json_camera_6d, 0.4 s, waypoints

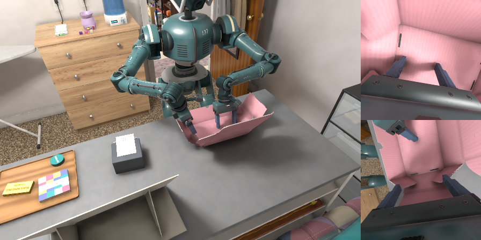R 38 9 1048, 32 53 78, 34 71 -62, 107. L 223 19 1155, 12 89 44, -95 24 -22, 74. Base. Camera 805, -3 -75 -66
{"right": {"position": [0.038, 0.009, 1.048], "rotation": [0.884, -0.465, -0.048, 0.338, 0.708, -0.620], "gripper": 0.107}, "left": {"position": [0.223, 0.019, 1.155], "rotation": [0.300, 0.388, -0.871, -0.946, 0.237, -0.220], "gripper": 0.074}, "base": [0.000, 0.000, 0.000]}

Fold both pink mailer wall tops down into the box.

{"right": {"position": [0.040, 0.015, 1.062], "rotation": [0.866, -0.500, -0.002, 0.364, 0.634, -0.682], "gripper": 0.106}, "left": {"position": [0.225, 0.032, 1.167], "rotation": [0.304, 0.404, -0.863, -0.945, 0.239, -0.221], "gripper": 0.075}, "base": [0.000, 0.000, 0.000]}
